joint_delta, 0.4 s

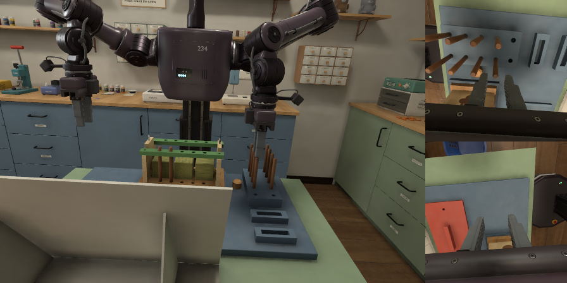R joints 134 51 -129 109 -79 23 51, 460 -276 214, 0 0 -100, -100 0 0, 36. L joints 124 38 -129 101 -69 22 58, 498 214 164, 0 0 -100, 100 -1 0, 26. Torso joints 724. Base. Camera 1146 89 409, -94 0 -33, -2 100 5

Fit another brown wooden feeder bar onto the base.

L475501497502517477506500 B500500500
